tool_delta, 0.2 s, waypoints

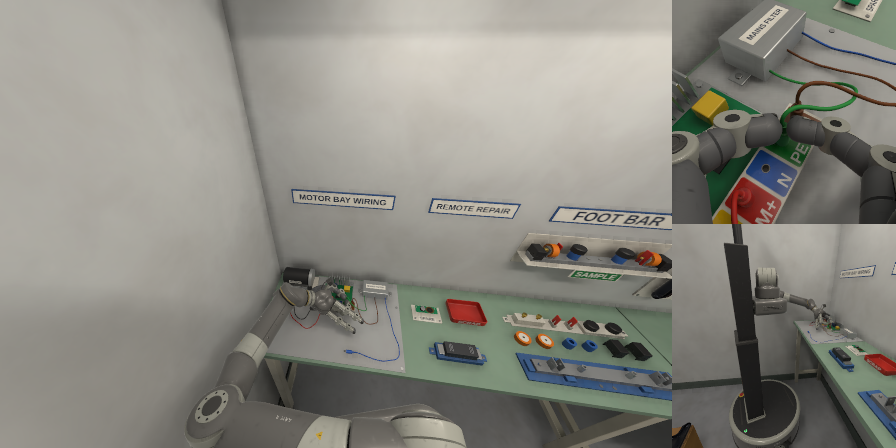R 47 840 583, 81 50 31, 35 0 -94, 3, tips 0 -14 158, 30 123 158, 0 12 161, -30 123 158. Base. Camera 1742, 0 60 80, 100 0 0

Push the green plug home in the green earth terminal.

R495500504500500500497t500521485i500493506m500465473r500492506 B500500500
